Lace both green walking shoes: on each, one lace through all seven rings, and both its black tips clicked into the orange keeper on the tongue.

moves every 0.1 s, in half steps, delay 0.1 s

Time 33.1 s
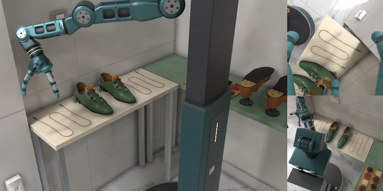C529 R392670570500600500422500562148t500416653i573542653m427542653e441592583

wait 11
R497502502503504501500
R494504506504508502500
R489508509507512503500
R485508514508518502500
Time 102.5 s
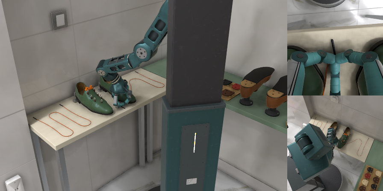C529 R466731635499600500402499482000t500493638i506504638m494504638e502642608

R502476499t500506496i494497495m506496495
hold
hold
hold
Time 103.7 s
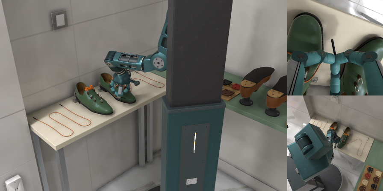C529 R464719641478597505422485439000t500492638i506504638m494504638e523650599

R496458541533416536500t500509494i490494492m510494492
R493460545541422533500t500509493i489494491m511494491
R489464550547428532500
R484470556553438530500
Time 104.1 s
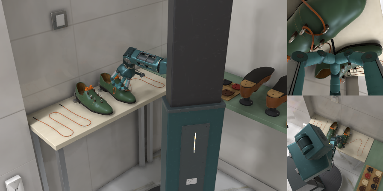C529 R463710649452588504474491404000t500493638i506504638m494504638e539652591

R481476560557448525500
R484488553548466519500
R487500542534482512500
R491504523
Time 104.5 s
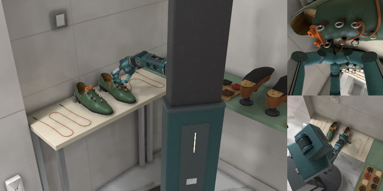C529 R459704660436575513510525404000t500493638i506504638m494504638e542652588

R497504509506498501500t500507495i492495493m509495493
Rt500506496i494497495m506496495
hold
hold
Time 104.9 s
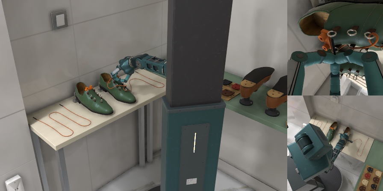C529 R458705663434573516513532406000t500492638i506504638m494504638e541652589

hold
R503500505495502503500
R505500511490502507500
R508502516492500505500
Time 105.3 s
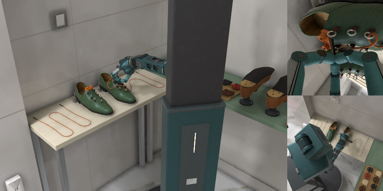C529 R458705664433573515512531406000t500492638i506504638m494504638e541652589

R510506520
R513508520
R513508520
R509506513
